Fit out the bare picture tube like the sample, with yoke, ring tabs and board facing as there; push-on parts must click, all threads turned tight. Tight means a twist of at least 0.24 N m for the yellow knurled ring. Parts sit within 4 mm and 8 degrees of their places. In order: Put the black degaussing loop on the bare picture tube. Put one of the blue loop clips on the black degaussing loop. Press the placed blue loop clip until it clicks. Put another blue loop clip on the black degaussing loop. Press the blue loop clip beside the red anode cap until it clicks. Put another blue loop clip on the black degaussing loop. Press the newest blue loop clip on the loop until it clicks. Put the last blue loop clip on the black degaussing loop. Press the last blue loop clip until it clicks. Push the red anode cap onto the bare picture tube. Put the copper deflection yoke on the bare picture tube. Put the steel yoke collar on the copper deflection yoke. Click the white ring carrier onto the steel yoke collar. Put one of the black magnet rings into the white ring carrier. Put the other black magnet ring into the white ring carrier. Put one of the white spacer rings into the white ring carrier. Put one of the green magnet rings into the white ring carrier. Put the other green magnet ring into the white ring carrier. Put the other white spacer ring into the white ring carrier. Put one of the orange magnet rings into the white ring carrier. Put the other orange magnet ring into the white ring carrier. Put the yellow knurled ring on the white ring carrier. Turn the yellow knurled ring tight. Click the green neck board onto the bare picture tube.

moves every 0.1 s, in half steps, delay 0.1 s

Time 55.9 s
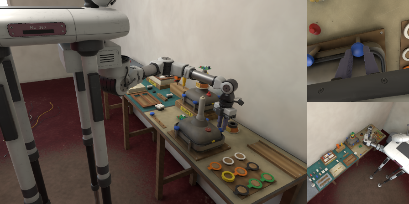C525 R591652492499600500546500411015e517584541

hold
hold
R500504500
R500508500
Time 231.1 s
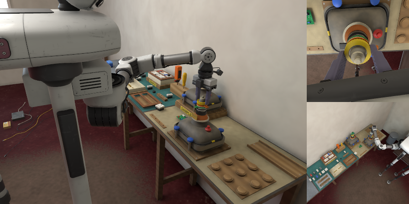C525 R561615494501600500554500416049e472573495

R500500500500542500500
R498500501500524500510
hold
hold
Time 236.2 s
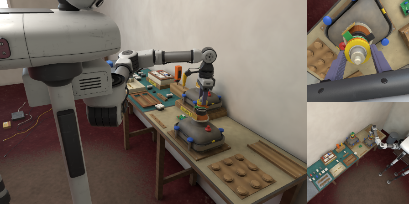C525 R561615494499600501507500600049e472566494

R500500500499616498500
R500500500500614500500
R500500500500614500500
R500500500499616498500
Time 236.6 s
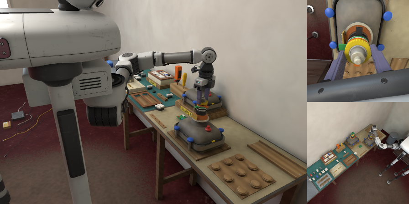C525 R561615494500600501579500561049e472569495

R500500500500616500500
R500500500500614500500
R500502500500614500500
R498502501500614500500
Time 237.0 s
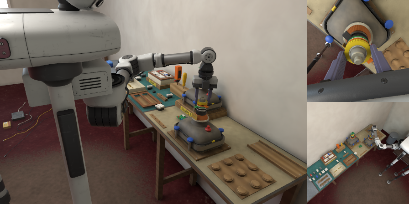C525 R561616494500600501600500492049e472571495

R498502501500616500500
R498502501500612500500
R498502501500590500500
R498502501500566500500
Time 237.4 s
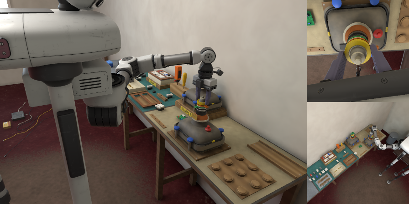C525 R561616494501600501552500415049e472573495

R498500501500542500500
R498500501500524500510
hold
hold
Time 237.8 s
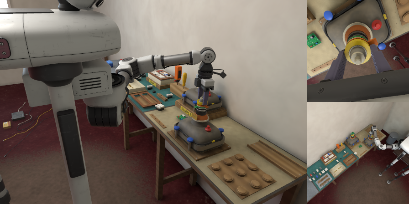C525 R561616494501600500519500402049e472574495

hold
hold
R500500500
R502500499500496500500
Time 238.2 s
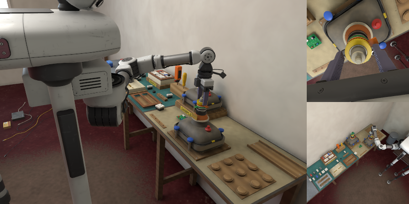C525 R561616494501600500518500402059e472574496

R502500499500472500500
R500498500500442500500
R500498500498414501500e500500500
R500500500498394501500
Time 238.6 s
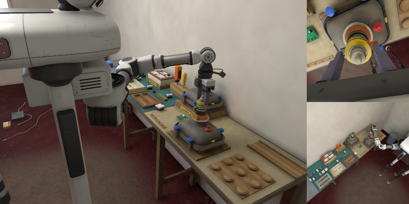C525 R561616494501600501538500408059e472574495

R500502500501386502500
R500500500501384502500
R501500497500384500500
R500500500500384500500
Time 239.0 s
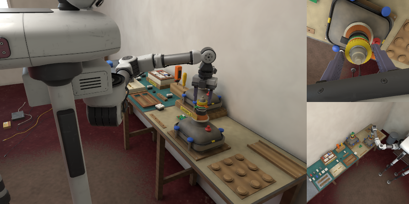C525 R561616494500600501589500454059e472572495

R500500500500384500500
R500500500500384500500
R500500500498384501500e502494499
R500500500498384501500
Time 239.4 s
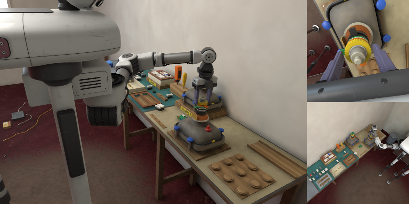C525 R561616494500600501588500547059e472569495

R500500500500384500500
R500500500501382502500
R500500500500382500500
R500500500500384500500
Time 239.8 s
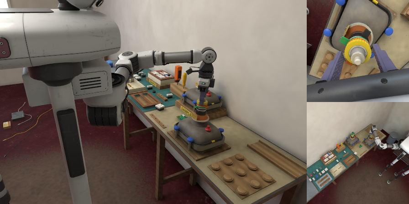C525 R561616494499600500522500597059e472567494

R500500500500384500500e499490498
R500500500500384500500
R500500500500384500500
R500500500501384502500
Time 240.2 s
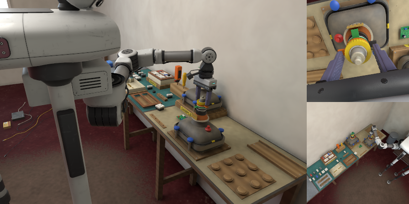C525 R561616494500600500441500581059e472564494

R500500500499384503500
R500500500498388501500
R498498501500412500500
R500500500500440500480e497496499
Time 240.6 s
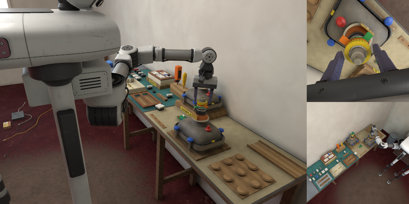C525 R561616494500600499400500509059e471559493

R500500500500470500500
R500500500500490500500
R500500500
hold
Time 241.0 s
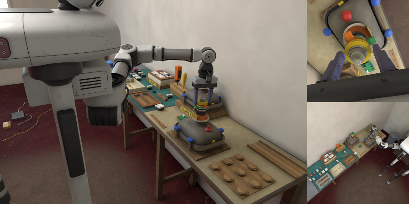C525 R561616494500600499402500481059e471559493

hold
hold
hold
R500500500500528500500
R500500500500558500500
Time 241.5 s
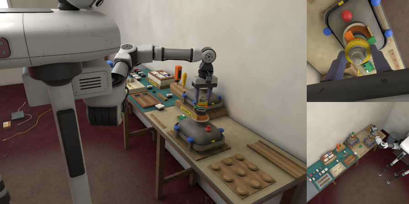C525 R561615494500600499401500483049e471559493

R500500500500586500500
R500500500500604500500
R500500500500612500500
R500500500500614500500
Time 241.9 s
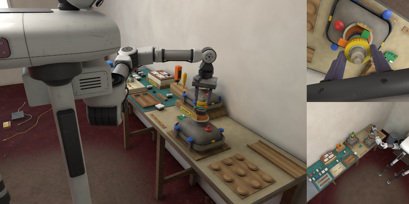C525 R561616494500600500412500548049e471562493

R500500500500614500500
R500500500499614498500
R500500500499614498500
R500502500500614500500
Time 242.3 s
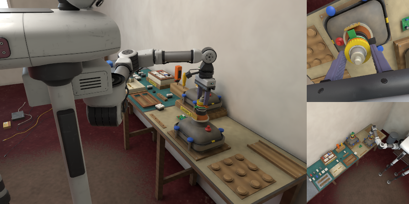C525 R561616494499600500477500597049e472565494

R500502500500616500500
R500502500499616498500
R500502500499614498500
R500502500500614500500
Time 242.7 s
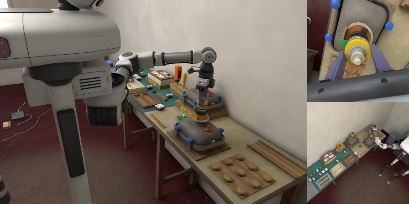C525 R561616494500600501557499582049e472568495

R500502500500614500500
R500502500500614500500
R500502500498614501500
R500502500498614501500
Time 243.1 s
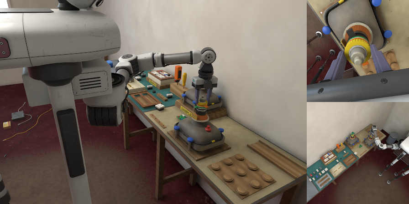C525 R561616494500600501599499512049e472570495

R500502500500616500500
R498502501500616500500
R498502501500614500500
R498502501500610500500
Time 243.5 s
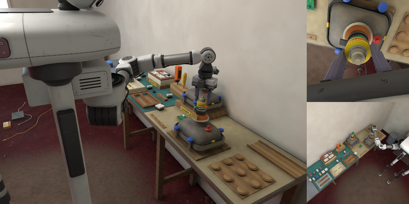C525 R561616494501600501575500434049e472573495

R498502501500592500500
R498502501500568500500
R498502501500542500500
R498502501501522502510
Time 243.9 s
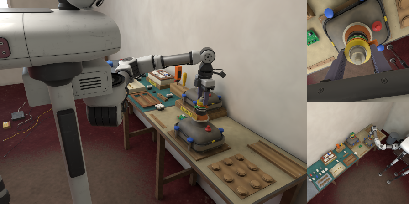C525 R561616494501600500524500403049e472574495

hold
R498502501500502500500
hold
hold
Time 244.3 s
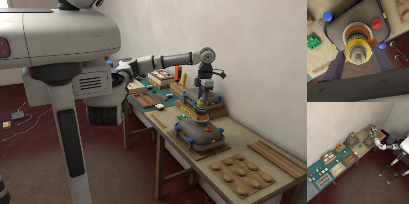C525 R561616494501600500518500402059e472574496

hold
R502498499501494502500
R500498500501472502500
R500498500500444500500
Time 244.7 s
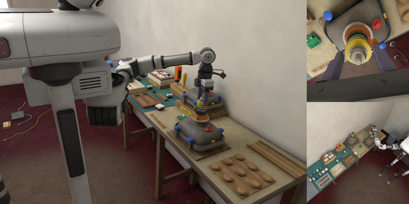C525 R561616494501600500522500402059e472574495

R500500500500414500500e500500500
R500500500500394500500
R502500499500386500500
R500500500500384500500
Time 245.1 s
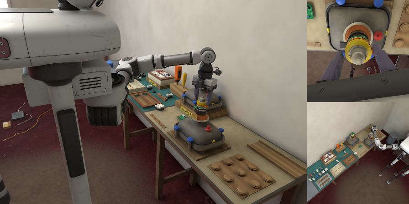C525 R561616494501600501570500428059e472574495

R499500498498384501500
R500500500498384501500
R500500500500384500500
R500500500500382500500e502492499
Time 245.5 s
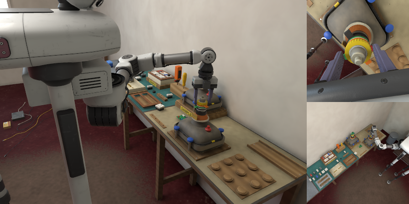C525 R561616494500600501599500516059e472571495

R500500500500382500500
R500500500498384501500
R500500500498384501500
R500500500501384502500
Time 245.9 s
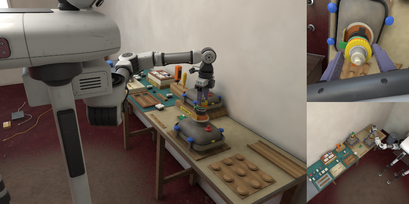C525 R561616494500600500552500585059e472569495

R500500500501384502500e499490498
R502500499500384500500
R501500502500384500500
R498500501501384502500
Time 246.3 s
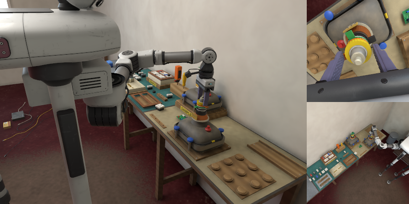C525 R561616494499600500470500595059e472566494

R500500500500384500500
R500500500500384500500
R500500500500384500500e498484497
R500500500498388501500
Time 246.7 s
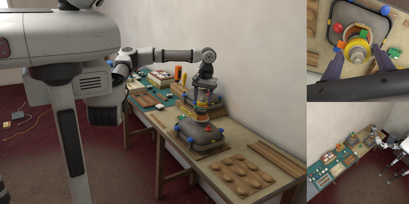C525 R561616494500600500408500540059e471562494

R500500500500412500500
R500500500500440500480
R499500498500468500500
hold
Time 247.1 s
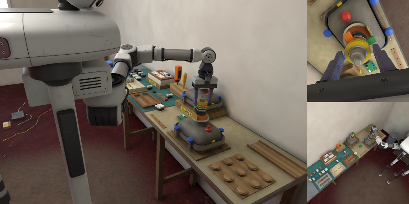C525 R561616494500600499401500484059e471559493

hold
hold
hold
hold
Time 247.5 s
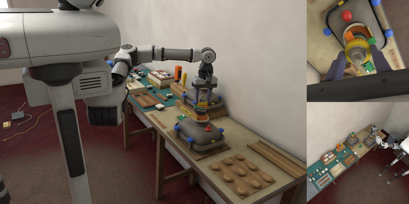C525 R561616494501600500402501482049e471559493

hold
R500500500500528500500
R500500500500558500500
R500500500500586500500
R500502500500604500500
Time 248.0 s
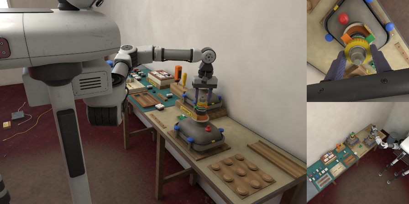C525 R561616494500600499400500510049e471560493

R500502500500612500500
R500502500500614500500
R500502500500616500500
R500502500500616500500
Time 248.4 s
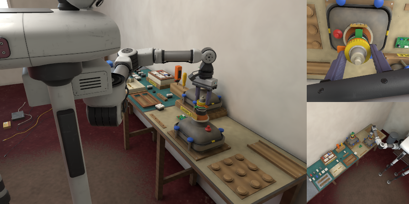C525 R561616494500600500439500580049e471563494

R500502500500614500500
R500504500500614500500
R500504500500614500500
R500504500500616500500
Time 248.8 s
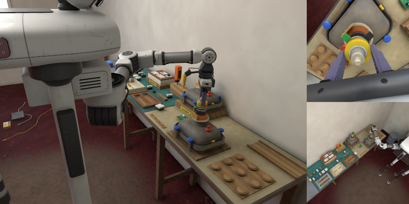C525 R561616494499600500519500598049e472567494

R500504500500616500500
R500504500500614500500
R500504500499614498500
R500506500499614498500
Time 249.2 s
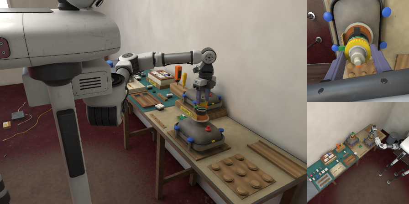C525 R561616494500600501586500551049e472569495

R500506500500614500500
R499506498500612500500
R499512498500590500500
R499518498500564500500
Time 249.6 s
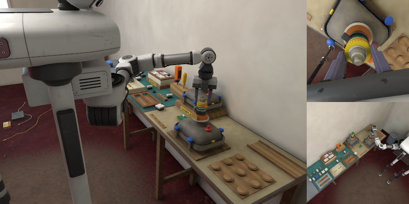C525 R561616494501600501596500472049e472572495

R500522500498546501500
R500526500498538501500
R499526498498530501500
R499526498498522501500
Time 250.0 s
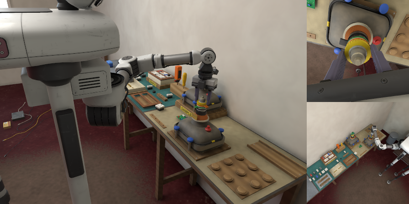C525 R561616494501600501582500443049e472573495

R497526499498516501500
R498526501498512501500
hold
hold
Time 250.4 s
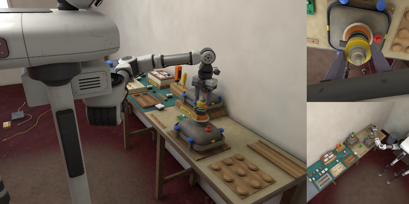C525 R561616494501600502576500435049e472573495

R499526498498514501500
R497526499498524501500
R497526499497518502500
hold
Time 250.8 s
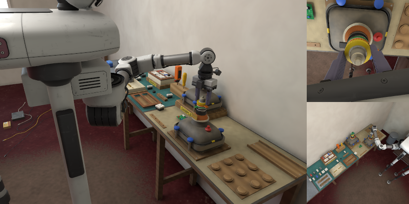C525 R561616494502600501569500428049e472573495

hold
R497514499
R497502499499500503510
R497500499
hold
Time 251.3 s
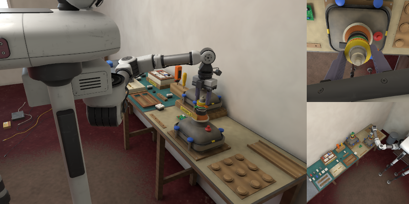C525 R561616494501600501569500427049e472573495

R497500499498500501500
R500500500
hold
hold
